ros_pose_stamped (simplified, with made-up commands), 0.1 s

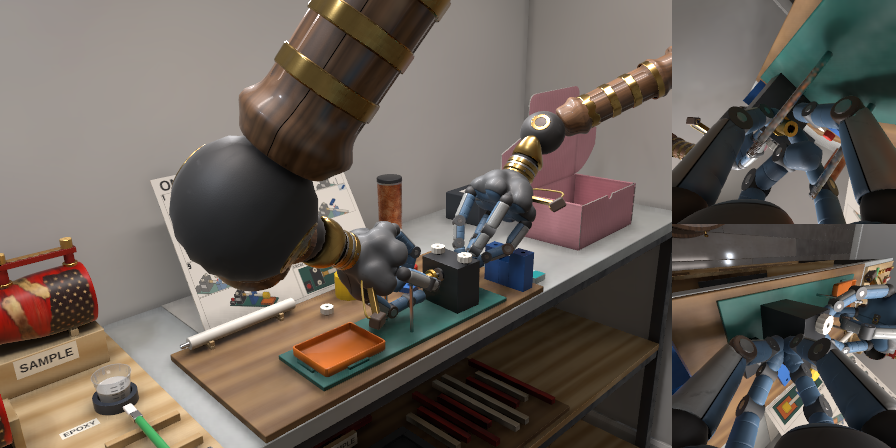R 507 -134 94, 4 71 -71, 73 46 50, 3, tips 0 -12 180, 10 0 180, -1 11 180, -11 -1 181. L 513 -18 87, -7 -86 -50, 4 50 -86, 0, tips 0 29 179, 16 2 179, 0 26 114, -18 2 179. Base. Camera -144 686 515, 74 -59 -32, -63 -77 -5
right_pose: {position: {x: 0.5069, y: -0.1343, z: 0.0941}, orientation: {x: -0.375, y: -0.844, z: -0.357, w: 0.138}}
right_gripper: {position: 0.0034}
right_thumb: {thumb_x: 0.0000, thumb_y: -0.0121, thumb_z: 0.1802}
right_index: {index_x: 0.0100, index_y: -0.0003, index_z: 0.1801}
right_middle: {middle_x: -0.0007, middle_y: 0.0109, middle_z: 0.1797}
right_ring: {ring_x: -0.0109, ring_y: -0.0009, ring_z: 0.1807}
left_pose: {position: {x: 0.5126, y: -0.0182, z: 0.0872}, orientation: {x: -0.033, y: -0.867, z: 0.498, w: 0.019}}
left_gripper: {position: 0.0000}
left_thumb: {thumb_x: 0.0000, thumb_y: 0.0295, thumb_z: 0.1789}
left_index: {index_x: 0.0163, index_y: 0.0017, index_z: 0.1793}
left_middle: {middle_x: -0.0002, middle_y: 0.0258, middle_z: 0.1136}
left_ring: {ring_x: -0.0181, ring_y: 0.0024, ring_z: 0.1789}
base: {forward: 0.0000, left: 0.0000, turn_left: 0.000}

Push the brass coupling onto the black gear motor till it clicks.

right_pose: {position: {x: 0.5069, y: -0.1330, z: 0.0941}, orientation: {x: -0.375, y: -0.844, z: -0.358, w: 0.138}}
right_gripper: {position: 0.0000}
right_thumb: {thumb_x: 0.0000, thumb_y: -0.0056, thumb_z: 0.1765}
right_index: {index_x: 0.0030, index_y: 0.0018, index_z: 0.1764}
right_middle: {middle_x: -0.0007, middle_y: 0.0049, middle_z: 0.1758}
right_ring: {ring_x: -0.0028, ring_y: -0.0019, ring_z: 0.1757}
left_pose: {position: {x: 0.5119, y: -0.0245, z: 0.0899}, orientation: {x: -0.030, y: -0.877, z: 0.478, w: 0.015}}
left_thumb: {thumb_x: 0.0000, thumb_y: 0.0293, thumb_z: 0.1789}
left_index: {index_x: 0.0107, index_y: 0.0005, index_z: 0.1766}
left_middle: {middle_x: -0.0002, middle_y: 0.0259, middle_z: 0.1134}
left_ring: {ring_x: -0.0132, ring_y: 0.0013, ring_z: 0.1765}
base: {forward: -0.0001, left: -0.0001, turn_left: 0.000}
